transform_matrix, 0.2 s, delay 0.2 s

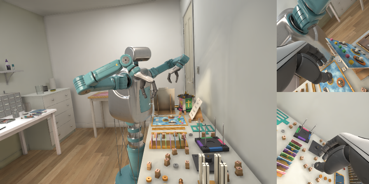R 360 -400 334, 0 0 -100, 99 17 0, 19, tips 15 30 124, 22 65 126, 4 64 125. L 297 279 327, 2 0 -100, 93 38 2, 31, tips 15 -24 125, 21 -70 126, 4 -70 125. Base. Camera 738 -1182 507, -48 86 -17, 88 48 -8
right matrix: -0.170 0.985 0.002 0.360 0.985 0.170 0.003 -0.400 0.002 0.003 -1.000 0.334; gripper: 0.019; thumb: 0.015 0.030 0.124; index: 0.022 0.065 0.126; middle: 0.004 0.064 0.125
left matrix: -0.376 0.926 0.018 0.297 0.926 0.376 0.003 0.279 -0.004 0.017 -1.000 0.327; gripper: 0.031; thumb: 0.015 -0.024 0.125; index: 0.021 -0.070 0.126; middle: 0.004 -0.070 0.125
base: 0.000 0.000 0.000

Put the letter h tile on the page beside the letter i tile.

right matrix: -0.170 0.985 0.002 0.360 0.985 0.170 0.002 -0.400 0.001 0.003 -1.000 0.334; gripper: 0.020
left matrix: -0.648 0.762 0.011 0.299 0.762 0.648 0.008 0.329 -0.001 0.014 -1.000 0.314; index: 0.021 -0.071 0.126
